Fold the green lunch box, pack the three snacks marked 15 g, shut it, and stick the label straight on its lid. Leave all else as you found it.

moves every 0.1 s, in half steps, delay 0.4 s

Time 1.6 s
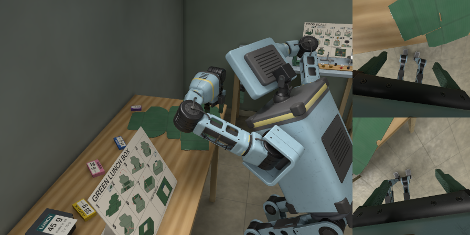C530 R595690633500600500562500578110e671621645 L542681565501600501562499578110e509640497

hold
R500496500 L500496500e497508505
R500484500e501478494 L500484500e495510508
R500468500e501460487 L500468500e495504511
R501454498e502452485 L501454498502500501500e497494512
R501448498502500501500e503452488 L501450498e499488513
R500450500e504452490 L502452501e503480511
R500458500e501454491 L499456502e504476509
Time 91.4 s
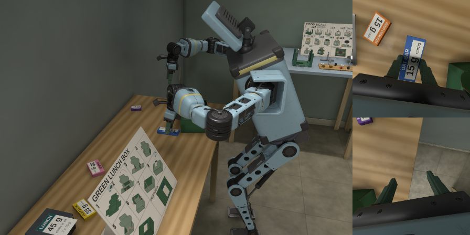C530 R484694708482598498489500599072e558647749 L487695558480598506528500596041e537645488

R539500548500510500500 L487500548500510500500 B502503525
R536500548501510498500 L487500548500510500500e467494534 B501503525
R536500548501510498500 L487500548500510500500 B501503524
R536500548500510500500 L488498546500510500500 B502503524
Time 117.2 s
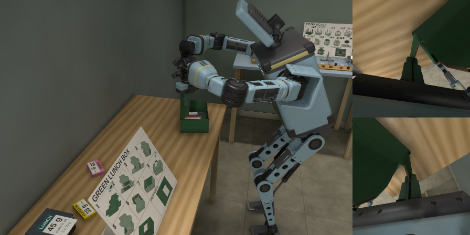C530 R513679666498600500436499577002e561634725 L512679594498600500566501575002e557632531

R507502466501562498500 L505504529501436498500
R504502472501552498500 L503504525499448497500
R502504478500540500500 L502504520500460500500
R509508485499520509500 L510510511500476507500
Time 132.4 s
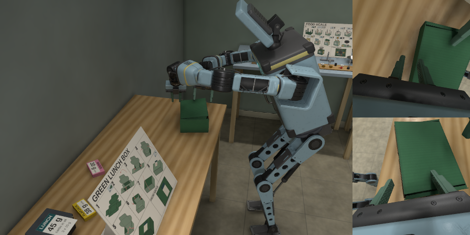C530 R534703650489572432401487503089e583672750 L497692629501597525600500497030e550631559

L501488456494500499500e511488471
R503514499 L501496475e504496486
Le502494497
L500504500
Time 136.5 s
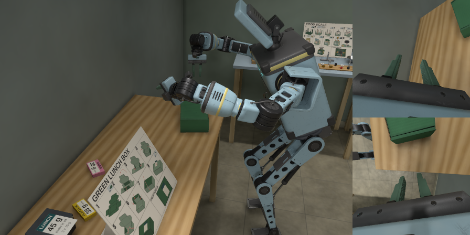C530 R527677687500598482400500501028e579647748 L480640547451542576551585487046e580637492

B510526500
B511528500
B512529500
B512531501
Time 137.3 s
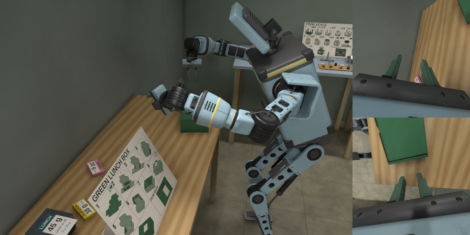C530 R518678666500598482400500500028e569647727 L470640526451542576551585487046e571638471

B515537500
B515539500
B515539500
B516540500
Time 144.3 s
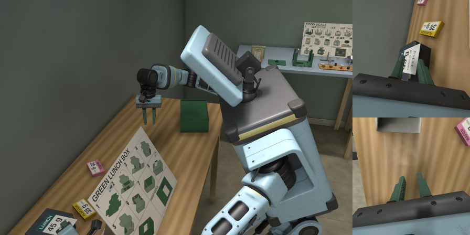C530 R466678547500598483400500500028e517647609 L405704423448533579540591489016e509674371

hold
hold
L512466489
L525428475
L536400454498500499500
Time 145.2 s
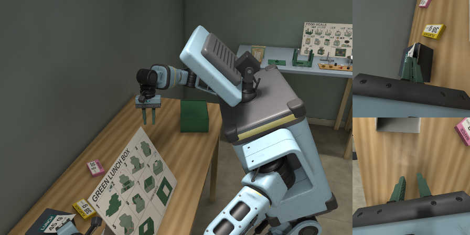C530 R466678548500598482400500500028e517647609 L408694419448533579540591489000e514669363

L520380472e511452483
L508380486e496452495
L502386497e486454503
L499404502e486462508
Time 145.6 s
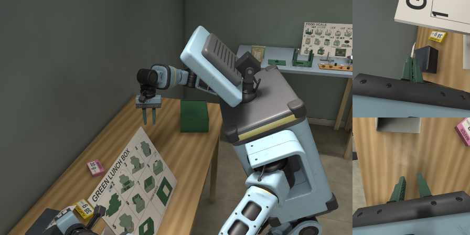C530 R466677547500598482400500500028e517647609 L415670408448533578540591488000e521657353

L499426502e488472509
L500458500e492482505
hold
hold
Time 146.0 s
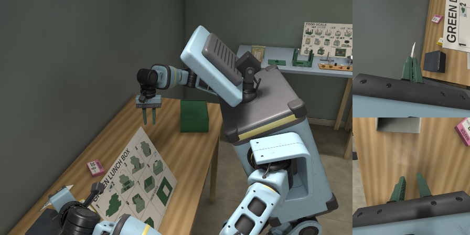C530 R466678548500598483400500500028e517647609 L417646405448533579540591488000e519648353

hold
hold
B499498500
B498496500
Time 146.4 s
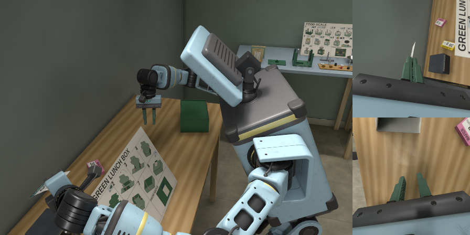C530 R466678547500598483400500500028e517647609 L417638405448533579541591488000e518646354

B497493500
B495490500
B494488500
B492485499
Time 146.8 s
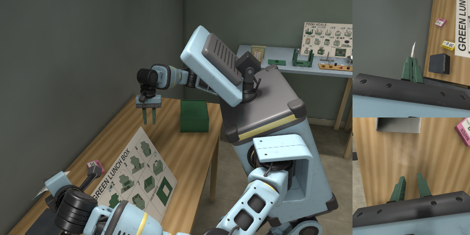C530 R466677548500598483400500500028e518647609 L417638406448533579540591488000e518646354

B491482499
B490480500
B489477500
B488475500
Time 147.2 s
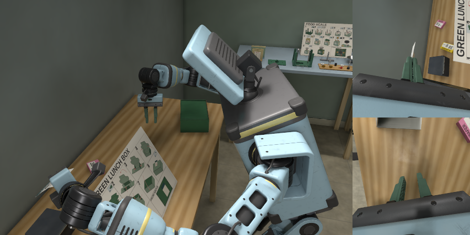C530 R468678552500598483400500500028e520647614 L420638410448533579540591488000e521646359

B487473499
B485471499
B484469499
B484467500
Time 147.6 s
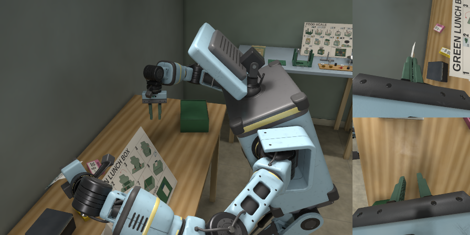C530 R474678563500598483400500500028e525647624 L425638421448533579540591488000e526646369

B483465500
B482464499
B482463499
B482462499
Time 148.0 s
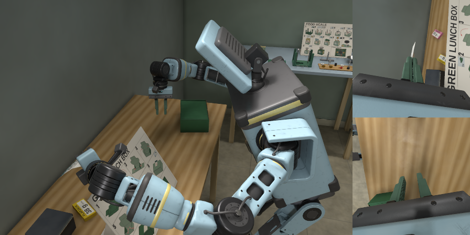C530 R480677574500598483400500500028e533647637 L431638432449533579540591488000e532646382

B481461500
B480460499
B480460499
B480460499
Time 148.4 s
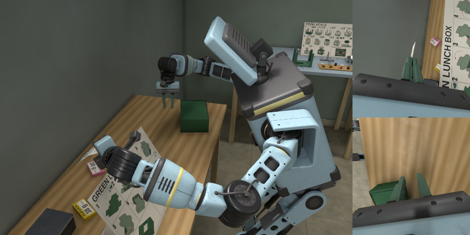C530 R489677590500598483400500501028e541647653 L439638448449533579540591488000e540646398

B480460500
B480460500
B480460499
B481460499
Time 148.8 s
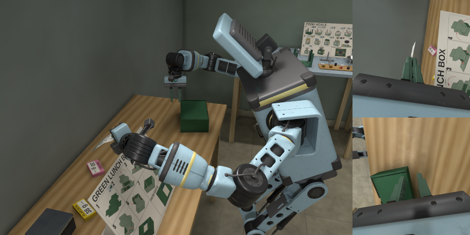C530 R499677609500598483400500501028e551647670 L449638467449533579540591488000e549646415

B481461499
B481463499
B482464499
B483465500
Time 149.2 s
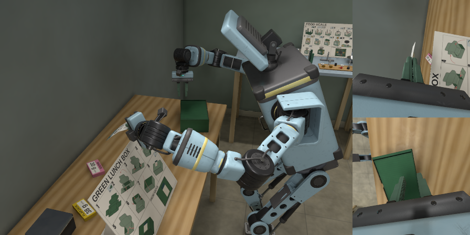C530 R507678624500598483400500501028e560647687 L457638482449533579540591488000e558646432

B484466500
B484468499
B485470499
B486472500
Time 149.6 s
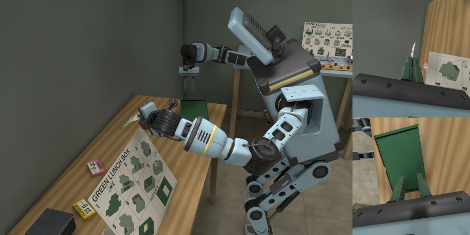C530 R516677640500598483400500501028e569647702 L466638499449533580540591488000e566646448

B487474500
B488477499
B490479499
B491481500
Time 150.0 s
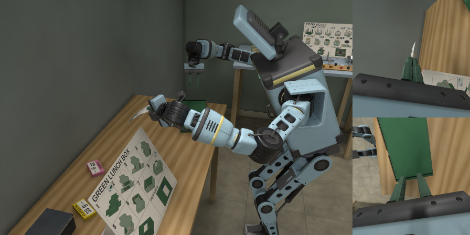C530 R523677654500598482400500501028e576647715 L473638512449533580540591488000e573646461

B492483500
B493486500
B495489500
B496492500
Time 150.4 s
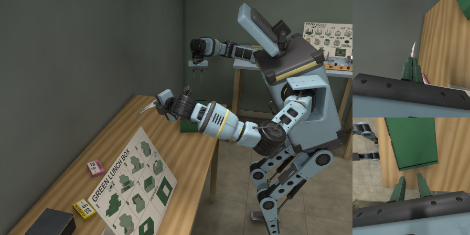C530 R529677664500598483400500502028e581647725 L478638523449533580540591488000e578646470

B497495500
hold
hold
hold
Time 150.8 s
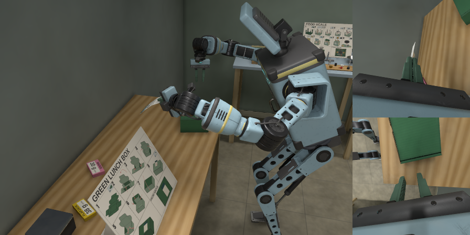C530 R532678669500598482400500502028e584647729 L481638528449533580540591488000e581646475

hold
hold
hold
hold
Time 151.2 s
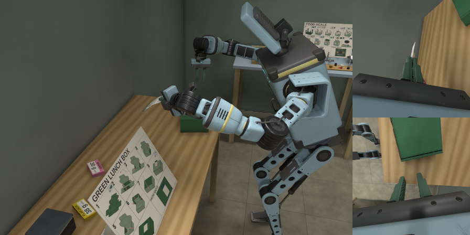C530 R532677670500598483400500502028e584647730 L481638528449533580540591488000e581646475

hold
R492500490 L514514530500498500500
R483498478 L531530564500496500500
R477498469500502500500 L542542587500494500500
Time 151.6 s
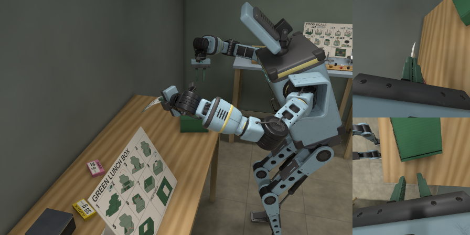C530 R532678670500598483400500502028e584647730 L481638528449533580540591488000e581646475

R473498464 L547544595500492500500e525504483
R469498462 L550548602501492498500e516500489
R470496460 L550546602501492498500e509496494
R472498462500502500500 L549546599500494500500
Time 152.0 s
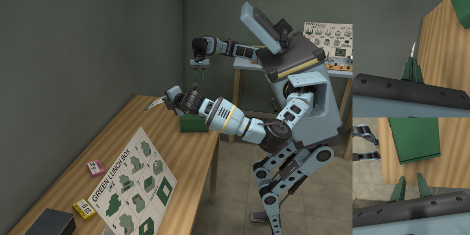C530 R528677665500598483400500502028e581647727 L488645542447533578540591489000e585648472

R474498465 L547544595500494500500
R477498472 L544542588500494500500e479492515
R480498478 L541538582500494500500e473510521
R484498481 L540538584500494500500e466552533
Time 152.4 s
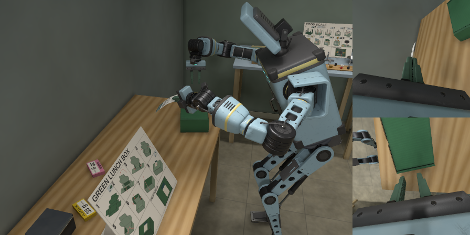C530 R523677657500598483400500503028e573646719 L497653561443533575541591491000e587647471

R487500480500502500500 L542544592498492499500e455574545
R488498485 L544544596500492500500e454574556
R495500492 L547544599502492501500
R498498499 L548542601502492501500
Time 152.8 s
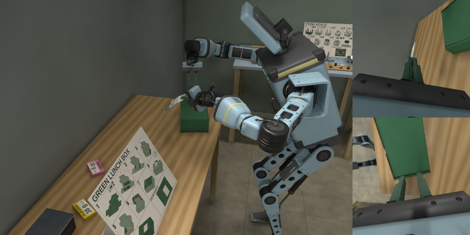C530 R518676652500598483400500503028e570645713 L507662580440533573541591493000e581652476

L548544601500492500500
L547544599500492500500
L546544597499492502500
L542540587499494502500
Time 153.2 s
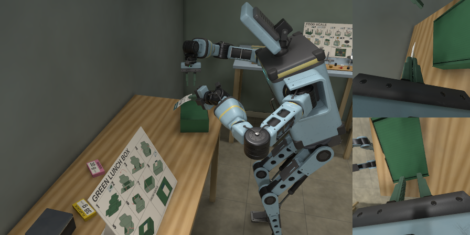C530 R517676650500598483400500504028e568645711 L517671601436533569542591495000e571668490

L535532569500494500500
L524524548
L513512525
hold
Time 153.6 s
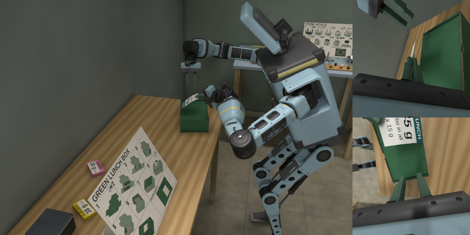C530 R517676650500598483400500504028e568645711 L526680622432533566542591498000e565682511

hold
hold
hold
R499512483 L496516502
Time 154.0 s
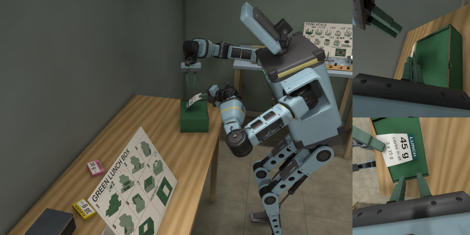C530 R517676650500598483400500504028e568645711 L530684628431533564542591498000e565686519

R498526466 L494532506500498500500e508512503
R499538452 L500540504
R499542445 L511536502
R500548443 L514534500
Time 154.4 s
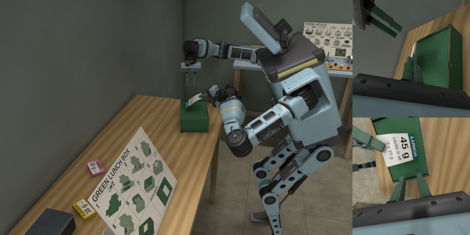C530 R517677649499598483400500504028e568646711 L529685629431533565542591498000e565687519

R499550448 L514532500
R500552462 L512532500
R500550474 L510532499
R500544486499500502500e499516494 L506528499
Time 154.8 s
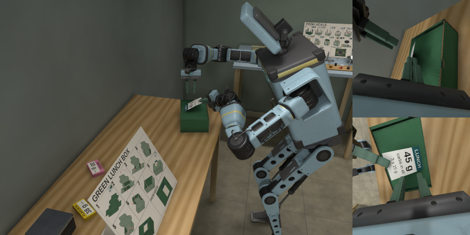C530 R516687637500599483400501504028e564650704 L531693629431533564542591499000e568691519

R501538491 L503520499
R499534497 L502514501
R501532498 L502508501
R500528500 L500504500
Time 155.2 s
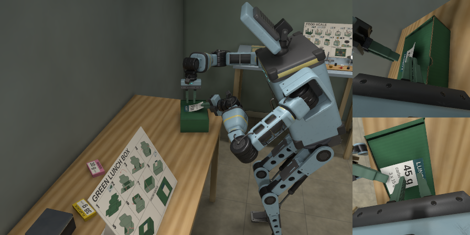C530 R516698632499599483400500504028e563655700 L533700629431533564542591499000e571695518

R502522501
hold
hold
hold
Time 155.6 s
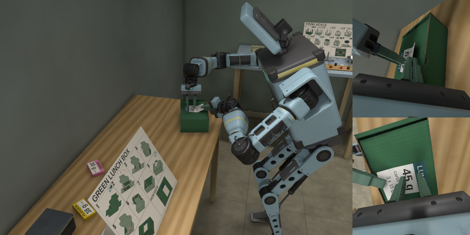C530 R516704631499599483400500504028e564658700 L533701629431533564542591499000e572696518

R500510500500500507500 L496492500500500500514
R500510500500500514500 L493486500
R502510501501500510500
L500496500
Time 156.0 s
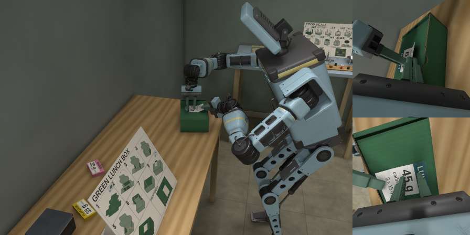C530 R516704631498598483400498504028e564658701 L533701629431533564543590499001e572696518

L509498494
L520498487
L529498480499500497500e505496480
R504508500 L529492473498500492500
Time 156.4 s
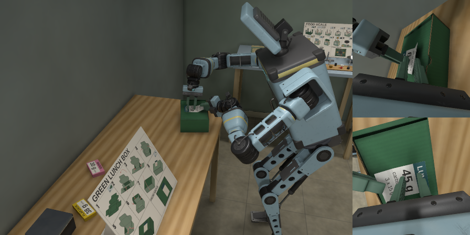C530 R516704631491598483400492504028e565659702 L532700629431533564542591499014e571695518

R523492500 L513482449499500483500
R545478500 L495474429498500473540
R546488498 L476464410499498467540
R536514499 L463460400500496462540
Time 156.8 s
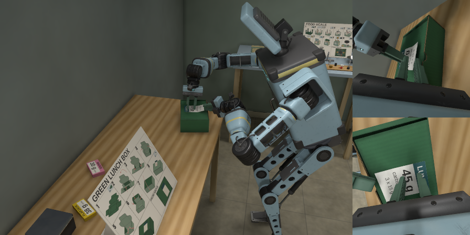C530 R516704631491598483400492504027e565658702 L538698625432535564545589498014e572694514

R519526500 L448464397500494462539
R506520499 L438464403499492464500
R500514500 L437466412501492465500
L444470420501494468500
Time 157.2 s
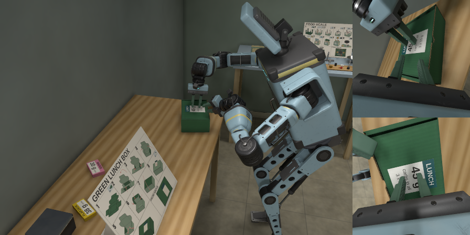C530 R525703631491598483400492504028e567659706 L534692607441550563564577499046e572681497

L453476436500496474500
L466482453500496481500
L481490474
hold
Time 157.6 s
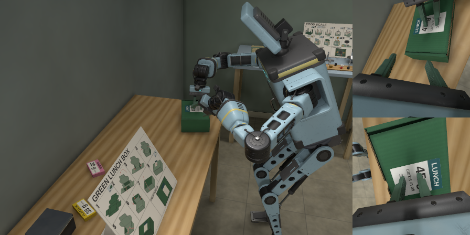C530 R526704631492598483400492504028e567660706 L520684586453565560582557503070e575666484

hold
hold
R501478506503500499500
R502444515506500499540e495462504
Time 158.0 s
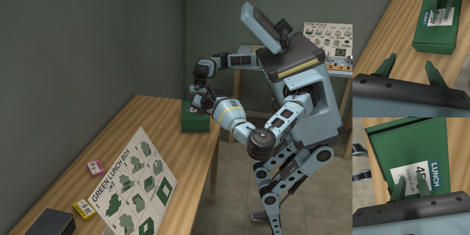C530 R526704631492598483400492504028e567660706 L517682581456567559585552504070e576662482

R504428547508500498540e506450525
R510440582510500495534
R515456606510500495500
R515466613509500496500
R515472615508500495500
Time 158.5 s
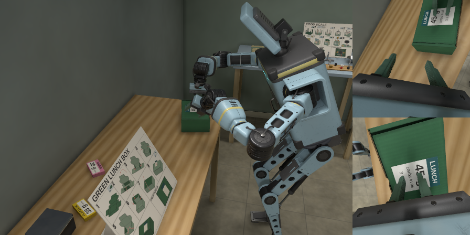C530 R526696633493599486400493504043e567654708 L516682581456567559585552504070e576662482

R515472613509500494500
R515474606510500495500
R513476597509500496500e545478542
R511480577507500497500
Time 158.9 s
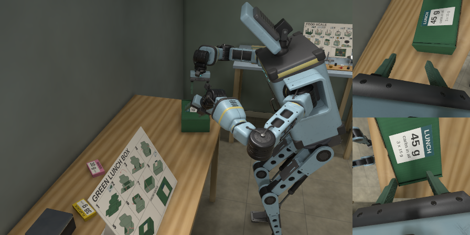C530 R529687656496600493400496504070e577649722 L516682581456567559585552504070e576662482

R507486556504502498500
R503494530504502498500
R501498510
hold
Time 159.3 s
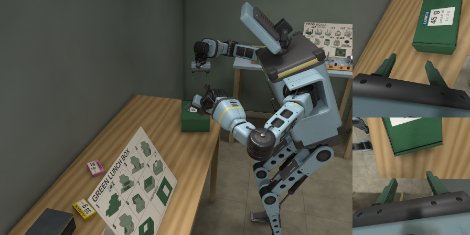C530 R533682678499600498400499504070e586645732 L516682581456567559585552504070e576662482

hold
hold
hold
hold
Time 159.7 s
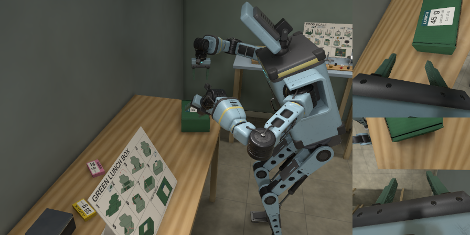C530 R533680683500600500400500504070e588645733 L516682581456568559586552504070e576662482

hold
hold
hold
hold
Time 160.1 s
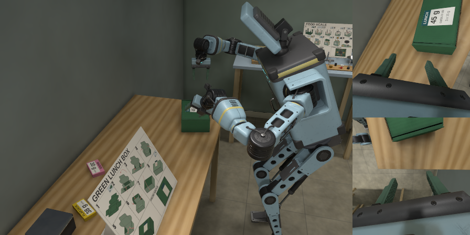C530 R533681683500600500400500504070e588645733 L516682581456568559585552504070e576662482

hold
hold
hold
hold
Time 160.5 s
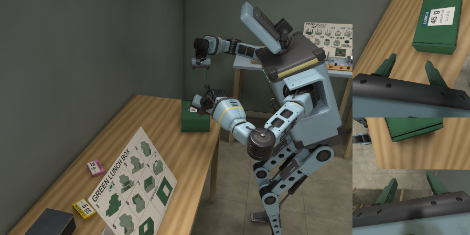C530 R533681683500600500400500504070e588645733 L516682581456568559585552504070e576662482

done
